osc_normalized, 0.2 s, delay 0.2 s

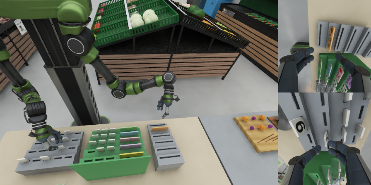R 421 45 962, 15 26 -95, -99 2 -15, 17, tips 0 -18 146, 12 17 146, -12 16 146. L 279 681 1017, 17 -17 -97, 99 5 17, 56, tips 0 37 145, 12 -36 147, -12 -35 146. Base. Camera 763 442 1730, -68 11 -72, 10 99 5

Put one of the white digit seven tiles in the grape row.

[0.000, 0.000, -0.029, 0.000, 0.000, 0.000, 0.73, 0.000, 0.000, 0.000, 0.000, 0.000, 0.000, 0.000, 0.000, 0.000, 0.000, 0.000, 0.000, 0.000, 0.000, 0.000, 0.11, 0.000, 0.000, 0.000, 0.000, 0.000, 0.000, 0.000, 0.000, 0.000, 0.000, 0.000, 0.000]
